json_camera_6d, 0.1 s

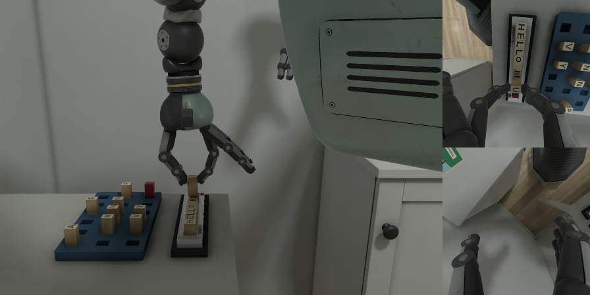R 203 -186 946, -1 96 27, -62 21 -76, 126, tips 0 -75 145, 23 74 147, 0 74 147, -23 74 147. L -53 48 697, 6 97 24, -100 6 -1, 14, tips 0 16 146, 23 -103 128, 0 -16 148, -23 -103 129. Base. Camera 325, 1 -96 -27
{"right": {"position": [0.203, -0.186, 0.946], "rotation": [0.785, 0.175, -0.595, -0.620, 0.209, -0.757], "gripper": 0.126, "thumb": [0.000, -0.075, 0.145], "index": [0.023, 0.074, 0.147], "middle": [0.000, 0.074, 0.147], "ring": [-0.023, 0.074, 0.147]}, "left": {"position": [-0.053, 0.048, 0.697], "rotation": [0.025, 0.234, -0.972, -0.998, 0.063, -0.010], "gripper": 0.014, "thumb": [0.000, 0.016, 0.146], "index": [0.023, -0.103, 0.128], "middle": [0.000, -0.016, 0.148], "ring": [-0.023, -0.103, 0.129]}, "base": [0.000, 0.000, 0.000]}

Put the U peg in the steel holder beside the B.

{"right": {"position": [0.203, -0.185, 0.946], "rotation": [0.785, 0.174, -0.595, -0.620, 0.209, -0.757], "gripper": 0.126, "thumb": [0.000, -0.075, 0.145], "index": [0.023, 0.074, 0.147], "middle": [0.000, 0.074, 0.147], "ring": [-0.023, 0.074, 0.147]}, "left": {"position": [-0.052, 0.065, 0.700], "rotation": [0.016, 0.234, -0.972, -0.999, 0.034, -0.008], "gripper": 0.000, "thumb": [0.000, 0.011, 0.145], "index": [0.023, -0.103, 0.128], "middle": [0.000, -0.007, 0.145], "ring": [-0.023, -0.104, 0.129]}, "base": [0.000, 0.000, 0.000]}
